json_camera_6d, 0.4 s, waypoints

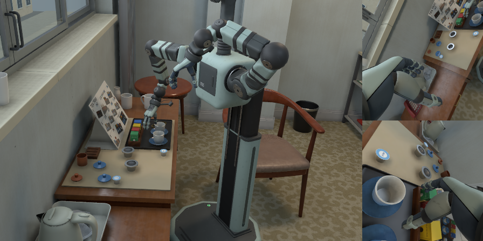R -175 28 2153, -4 90 43, -54 34 -77, 81, tips 12 -7 104, 20 86 105, 5 86 105, -8 34 55. L 15 -136 1428, 12 92 36, 93 3 -38, 70, tips 13 2 105, 17 -81 105, 3 -81 105, -11 -81 102. Base. Camera 1678, 4 -91 -42
{"right": {"position": [-0.175, 0.028, 2.153], "rotation": [0.844, 0.262, -0.469, -0.535, 0.338, -0.774], "gripper": 0.081, "thumb": [0.012, -0.007, 0.104], "index": [0.020, 0.086, 0.105], "middle": [0.005, 0.086, 0.105], "ring": [-0.008, 0.034, 0.055]}, "left": {"position": [0.015, -0.136, 1.428], "rotation": [0.359, -0.384, 0.851, 0.925, 0.025, -0.379], "gripper": 0.070, "thumb": [0.013, 0.002, 0.105], "index": [0.017, -0.081, 0.105], "middle": [0.003, -0.081, 0.105], "ring": [-0.011, -0.081, 0.102]}, "base": [0.000, 0.000, 0.000]}

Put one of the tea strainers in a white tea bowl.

{"right": {"position": [-0.260, 0.109, 2.033], "rotation": [0.994, 0.082, -0.071, -0.099, 0.420, -0.902], "gripper": 0.080, "thumb": [0.012, -0.007, 0.105], "index": [0.020, 0.086, 0.105], "middle": [0.005, 0.086, 0.105], "ring": [-0.008, 0.034, 0.055]}, "left": {"position": [0.016, -0.136, 1.428], "rotation": [0.359, -0.384, 0.851, 0.925, 0.027, -0.378], "gripper": 0.071, "thumb": [0.012, 0.003, 0.105], "index": [0.017, -0.081, 0.105], "middle": [0.004, -0.081, 0.105], "ring": [-0.010, -0.081, 0.102]}, "base": [0.000, 0.000, 0.000]}
